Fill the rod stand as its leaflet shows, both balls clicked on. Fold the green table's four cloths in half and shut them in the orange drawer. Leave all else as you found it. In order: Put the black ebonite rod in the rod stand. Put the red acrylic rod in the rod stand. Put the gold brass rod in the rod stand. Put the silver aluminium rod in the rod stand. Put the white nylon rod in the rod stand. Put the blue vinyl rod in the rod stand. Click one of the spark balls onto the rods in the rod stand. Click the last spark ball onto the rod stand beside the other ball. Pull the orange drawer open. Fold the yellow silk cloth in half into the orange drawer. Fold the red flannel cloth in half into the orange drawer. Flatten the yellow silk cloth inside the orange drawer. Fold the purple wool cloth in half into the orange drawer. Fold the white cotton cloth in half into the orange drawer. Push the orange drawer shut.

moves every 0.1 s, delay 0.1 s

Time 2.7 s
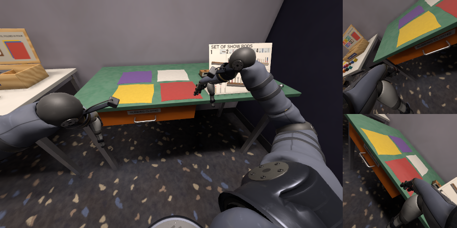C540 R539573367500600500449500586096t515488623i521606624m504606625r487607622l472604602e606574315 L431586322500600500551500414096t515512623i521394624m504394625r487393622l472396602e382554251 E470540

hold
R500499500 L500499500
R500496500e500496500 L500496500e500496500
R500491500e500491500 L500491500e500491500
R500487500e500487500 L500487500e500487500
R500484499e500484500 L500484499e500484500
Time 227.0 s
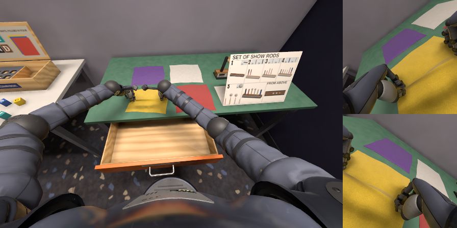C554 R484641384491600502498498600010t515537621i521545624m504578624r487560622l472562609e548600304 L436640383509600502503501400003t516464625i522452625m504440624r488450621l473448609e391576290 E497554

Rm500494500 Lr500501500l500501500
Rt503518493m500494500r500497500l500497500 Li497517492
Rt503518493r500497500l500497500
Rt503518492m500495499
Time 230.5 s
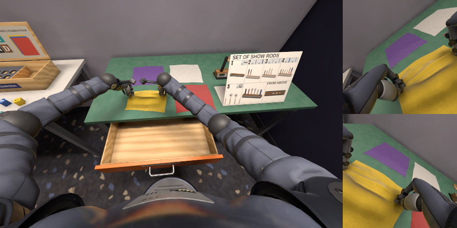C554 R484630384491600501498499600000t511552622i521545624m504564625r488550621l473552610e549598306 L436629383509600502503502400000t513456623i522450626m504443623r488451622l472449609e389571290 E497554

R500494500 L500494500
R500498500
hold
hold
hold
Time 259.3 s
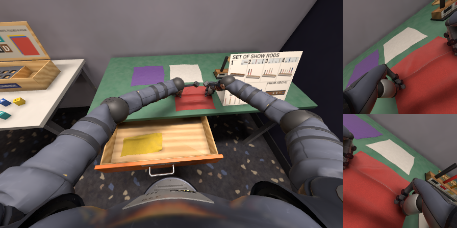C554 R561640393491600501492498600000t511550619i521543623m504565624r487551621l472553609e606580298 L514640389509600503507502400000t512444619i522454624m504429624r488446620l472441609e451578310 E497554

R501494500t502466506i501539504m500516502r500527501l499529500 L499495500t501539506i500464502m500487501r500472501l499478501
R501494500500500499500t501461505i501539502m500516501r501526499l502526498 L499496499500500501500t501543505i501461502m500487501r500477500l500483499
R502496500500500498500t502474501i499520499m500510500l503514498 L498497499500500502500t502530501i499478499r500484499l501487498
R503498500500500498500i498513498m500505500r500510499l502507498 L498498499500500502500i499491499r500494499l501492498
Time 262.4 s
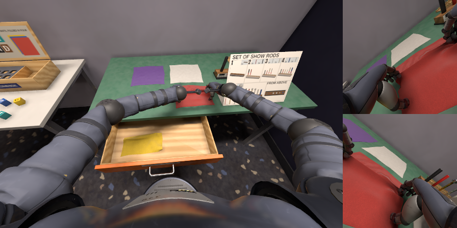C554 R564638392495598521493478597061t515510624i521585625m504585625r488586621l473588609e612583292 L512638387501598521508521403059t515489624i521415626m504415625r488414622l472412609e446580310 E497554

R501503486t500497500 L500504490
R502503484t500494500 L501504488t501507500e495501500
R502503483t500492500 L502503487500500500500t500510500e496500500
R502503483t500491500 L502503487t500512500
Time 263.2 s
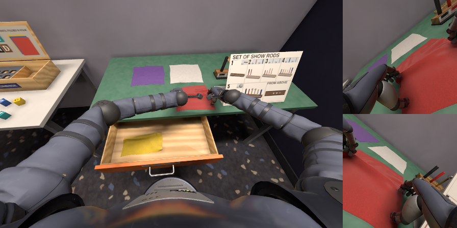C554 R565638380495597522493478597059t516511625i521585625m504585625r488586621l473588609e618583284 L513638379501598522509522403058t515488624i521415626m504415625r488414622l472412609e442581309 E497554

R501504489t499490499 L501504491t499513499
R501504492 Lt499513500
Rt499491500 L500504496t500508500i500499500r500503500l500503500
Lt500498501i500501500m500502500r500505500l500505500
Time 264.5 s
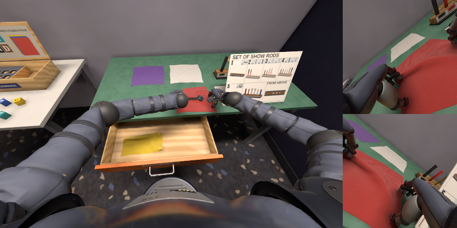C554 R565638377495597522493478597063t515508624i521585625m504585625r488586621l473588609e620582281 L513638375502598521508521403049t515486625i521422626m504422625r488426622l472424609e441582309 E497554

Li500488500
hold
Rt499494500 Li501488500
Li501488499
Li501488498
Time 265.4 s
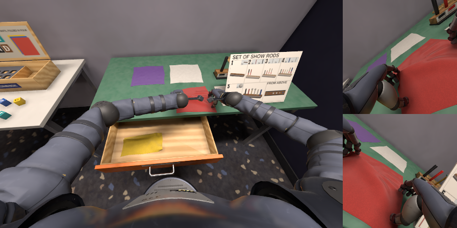C554 R565638377495597522493478597063t515507624i521585625m504585625r488586621l473588609e620582281 L513638375502598521508521403063t515486625i522394623m504423625r488427622l472425609e441582309 E497554

Li501489495
Li500493497
Li500495498
hold
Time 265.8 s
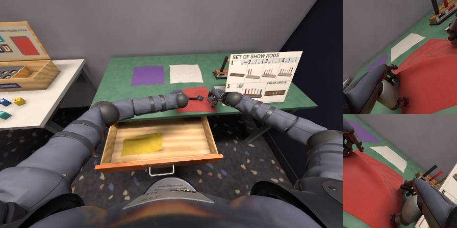C554 R565638377495598522493478597062t515508624i521585625m504585625r488586621l473588609e620582281 L513638375502598521508521403070t515486625i523379617m504423625r488427622l472425609e441582309 E497554

R501501499 L499500502
R501494499e503493501 L498494502i500498499
R500486503499500500500 L498485503
R500480507497500500500t500501500 L498477503498500500500
R499481513495500500500t500504500 L498478508495500500500e500484506
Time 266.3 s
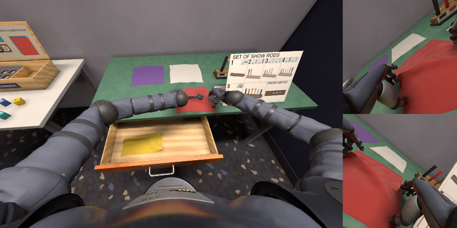C554 R566635376495598521493479598067t515503624i521585625m504585625r488586621l473588609e621580281 L513635376501598521508521403068t515484625i523378616m504423625r488427622l472425609e440581309 E497554

R499486519492500499500t500505500 L498486514492500499500e505485506
R498492523491499499500 L499493517491500499500
R498494522491499499500 L500495517491501499500
R498494518493500499500 L500495514493501500500
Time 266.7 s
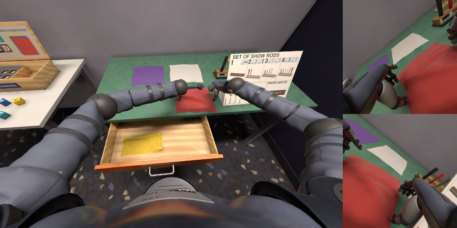C554 R565629383496599510492489599063t515508624i521585625m504585625r488586621l473588609e617576289 L512629380502599511509511401068t515483625i523377616m504423625r488427622l472425609e442575312 E497554

R498494514495500500500 L500496510494500499500
R499496509497500500500 L500498506
L500499503499500500500
hold
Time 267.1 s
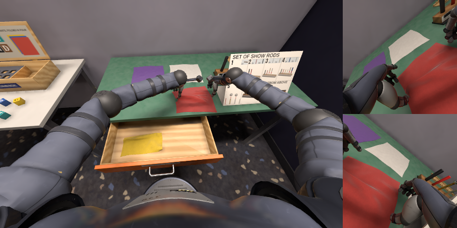C554 R564627389497600502492498600062t515508624i521585625m504585625r488586621l473588609e611575296 L512627385503600502508502400068t515483625i523377616m504423625r488427622l472425609e446573312 E497554

R500500499500500500500
hold
hold
hold
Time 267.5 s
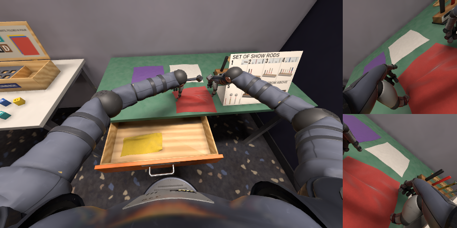C554 R564627389497600502492498600062t515508624i521585625m504585625r488586621l473588609e611575296 L512627385503600502508502400068t515483625i523377616m504423625r488427622l472425609e446573312 E497554

hold
L499500500
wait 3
R500503499 L500504498t500505500i498525510m500495500r500490500l500490500
R499507499 L500507495i498529510
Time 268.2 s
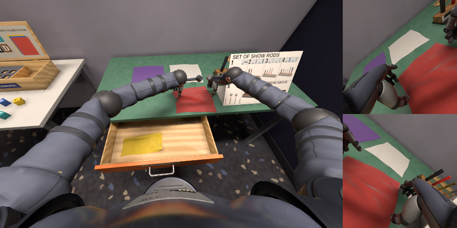C554 R565627389497600502492498600062t515508624i521585625m504585625r488586621l473588609e611575296 L512627385503600502508502400068t515484625i523378617m504423625r488427622l472425609e446573312 E497554

R498509499 L499509494i499524506
R498509498 L499509494i500514501
R498509498 L500509494i500511500
R498509498 L500508493t500499500i500499500
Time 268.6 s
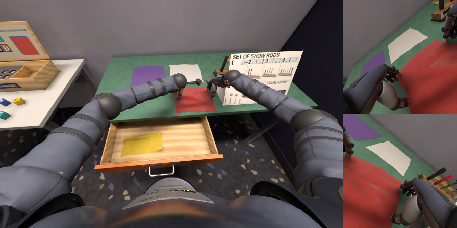C554 R564631389497600502492498600062t515508624i521585625m504585625r488586621l473588609e611576296 L512631383503600502508502400059t515488625i521410626m504418625r488417622l472415609e445575312 E497554

R499508499 L499508493t500491499i499500500m500502499
R499508499 L499509494t500501500i500504500m500499500
R499505499 Li500503500m500499500
L500502499i500503500
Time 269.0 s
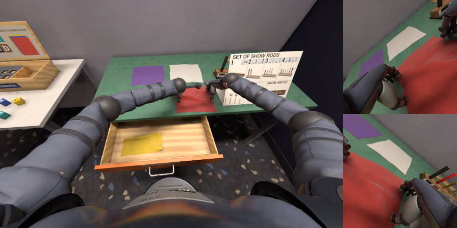C554 R564634388497600502492498600062t515508624i521585625m504585625r488586621l473588609e610578296 L512635380503600502508502400054t515485625i521414626m504418625r488417622l472415609e444577311 E497554

L500499500500499500500i500503500
hold
hold
L500504500
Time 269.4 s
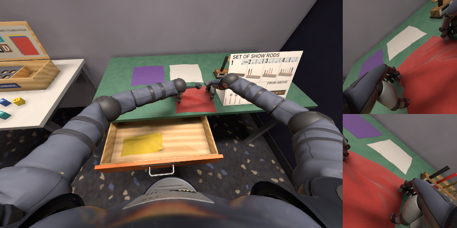C554 R563635388497600502492498600062t515508624i521585625m504585625r488586621l473588609e610578295 L512635380503600502509502400056t515489625i521417626m504418625r488417622l472415609e444577311 E497554

L500508500
L500510499e501501499
L500510499
L500509500
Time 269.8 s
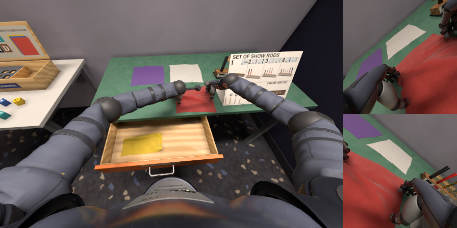C554 R564635388497600502492498600062t515508624i521585625m504585625r488586621l473588609e610578295 L512638380503600502509502400056t515489625i521417626m504418625r488417622l472415609e444578310 E497554

L500509500
L500506500
hold
hold
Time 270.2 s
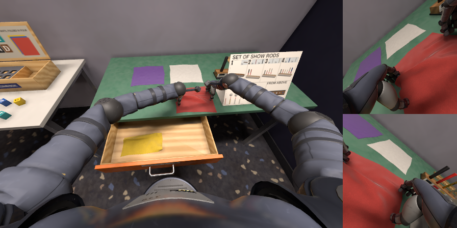C554 R564635389497600502492498600062t515508624i521585625m504585625r488586621l473588609e610578296 L512640380503600502509502400057t515489625i521417626m504418625r488417622l472415609e445579311 E497554

Lt501499500
Lt501505500i500495500m500494500r500494500l500494500
Lt501516500i500486500m500484500r500486500l500488497
L500505501t502523499i500481500m500474499r500481500l500485494
Lt501529495i500486499m500476498l500488494
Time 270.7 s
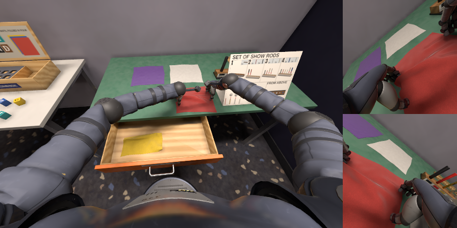C554 R564635388497600502492498600062t515508624i521585625m504585625r488586621l473588609e610578296 L512640381503600502509502400064t515490625i521411626m504411625r488410622l472408608e445579311 E497554

L500506499t501530491i500493499m500491499r500492500
Lt501521491i500496499m500501501r500495500
L499503500
L499503501t501495503m500504501
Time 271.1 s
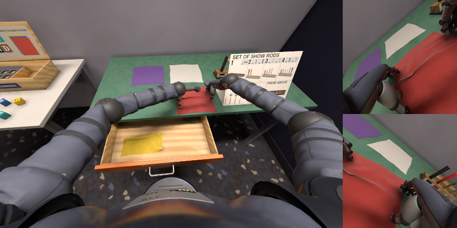C554 R563635388497600502492498600062t515508624i521585625m504585625r488586621l473588609e610578296 L512641381503600502509502400096t516522618i521396625m504390624r488395622l472398604e446579310 E497554

L499503501t501489506m500505501
L500503501t500489505
L500502501t498493503
L499503502t498493502m501504502
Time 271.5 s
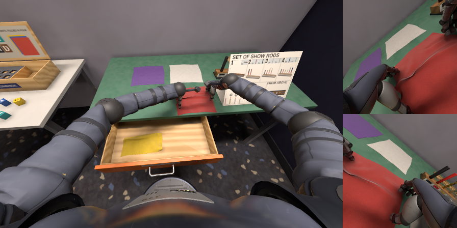C554 R564635388497600502492498600062t515508624i521585625m504585625r488586621l473588609e610578296 L512641382503600503509503400096t517517621i521394624m503392625r488393622l472398603e446579310 E497554

L499503502t497493502m501504502
L499503501
L499504501t498495502
L499504502
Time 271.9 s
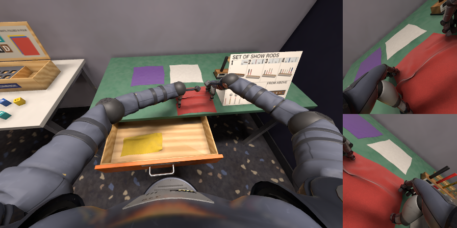C554 R564635388497600502492498600062t515508624i521585625m504585625r488586621l473588609e610578296 L512640382503600503509503400096t515513623i521394624m504394626r488393622l472398603e446579310 E497554

L499504502m501502500
L499504502t500497501m501501500
L499504502
Lm501499500l500498499
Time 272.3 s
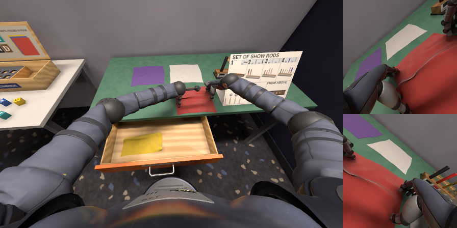C554 R564635388497600502492498600062t515508624i521585625m504585625r488586621l473588609e610578296 L512640383503600503509503400096t514512623i521394624m504396626r488393622l472397603e447579311 E497554

Lt501496501
Lm501498500
Lm501497500
Lt501497501
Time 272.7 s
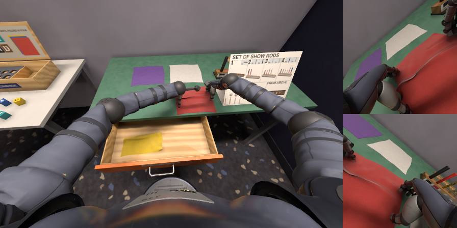C554 R564635388497600502492498600062t515508624i521585625m504585625r488586621l473588609e610578296 L511640383503600503509503400096t514512623i521394624m504397626r488393622l472396602e447579311 E497554

Lm501496500
hold
Lm501495500
hold
Lm500494500
Lt501498501m500494499
L499503501501500500500
L499502500503499500500
L498500499505497501500t502498501m500501500
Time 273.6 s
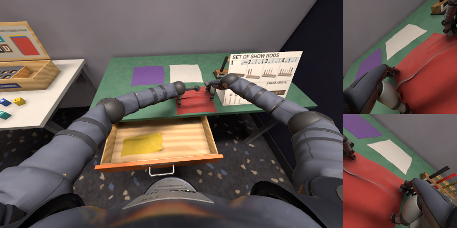C554 R564635388497600502492498600062t515508624i521585625m504585625r488586621l473588609e610578296 L511640383503600504509503400096t515512623i521394624m504391625r488393622l472396602e447579310 E497554

L498500497506496501500m500503500
L499500494506496501500
L500500491505496500500
L501502487502495500500
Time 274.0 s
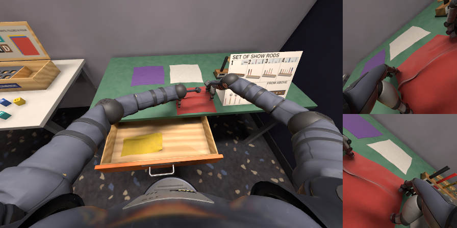C554 R564635388497600502492498600062t515508624i521585625m504585625r488586621l473588609e610578296 L511639382501599511514511402096t515511624i521394624m504393625r488393622l472396602e445580310 E497554

L502503485501495500500t502502500
L503503484500496500500t502506498
L503504485500496500500t502509498e501502499
L502504488500496500500t501510497
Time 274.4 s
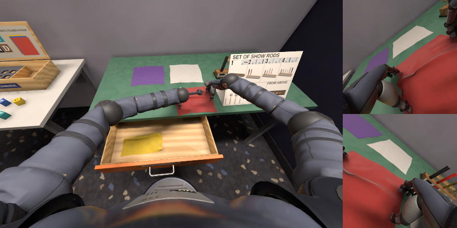C554 R564635388497600502492498600062t515508624i521585625m504585625r488586621l473588609e610578295 L511639377501599513520513403096t515505625i521394624m504393625r488393622l472396602e444581309 E497554

L502503490t501511497
L501503493500499501500t501510497
Lt501510497
Lt500508497
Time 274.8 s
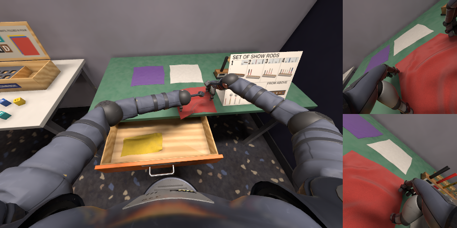C554 R564635388497600502492498600062t515508624i521585625m504585625r488586621l473588609e610578295 L512639374500599513524513404096t517511624i521394624m504393625r488393622l472396602e445582309 E497554

Lt499507497
hold
hold
Lt499503499
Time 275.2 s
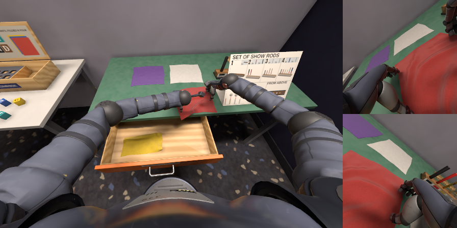C554 R564635388497600502492498600062t515508624i521585625m504585625r488586621l473588609e610578295 L512639373500599513524513404096t516515622i521394624m504393625r488393622l472396602e445582309 E497554

Lt500502499
Lt500501500
L501500499t499500500
L501494499t500499500
L500490499t499499500
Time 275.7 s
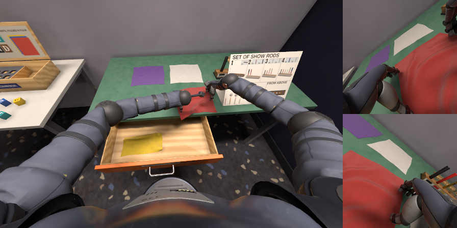C554 R564635388497600502492498600062t515508624i521585625m504585625r488586621l473588609e610578295 L512639373500599513524512404096t516514622i521394624m504393625r488393622l472396602e445582309 E497554

L499491500t499498501
hold
Lt500499501
hold
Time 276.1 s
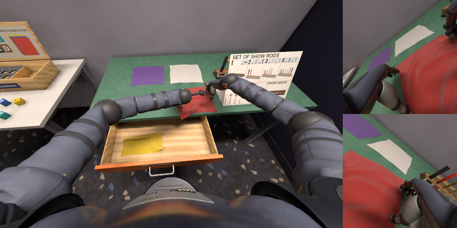C554 R564635388497600502492498600062t515508624i521585625m504585625r488586621l473588609e610578295 L512636373500599513524513404096t515513623i521394624m504393625r488393622l472396602e444581310 E497554

R500500500500499500500t500501500i500499500r500497500l500497500 Lt500494501i500505501m500507500r500506500l500504502
R500500499t500509500i500495500m500498500 L501500501499501500500t500486501i500512501m500513500r500512500l500509505
R501500499500499500500t500501500i500499500m500500501 L502500501498501499500t500484501i500513500m500513500r500511500
R501501499500498500500t501510499i500495500m500496500 L502499502498501499500t500487501i500511500m500513501r500511500l500506503
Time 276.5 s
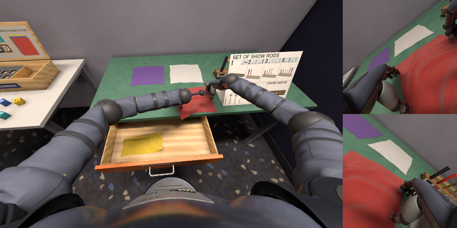C554 R564635388497600502491498600056t515512624i521582625m504584625r488583621l473585609e610578295 L512636373500599512523512403084t515502624i521404626m504403625r488402622l472402606e444581310 E497554

R501501499500498500500t500499500i500499500m500498500 L501499502498501500500t500489500i500511500m500513501r500511500l501509503
R500501499500498500500t500498500i500501500 L502499502498501500500t500494500i500503500m500502500r500508500
R500500499500498500500i500502500 L502500502498501499500t500500499i500501500m499501500r500501500l500506501
R501500499i500501500 L502500502498500499500t500498500i500502500m500501500r500503500l500504500
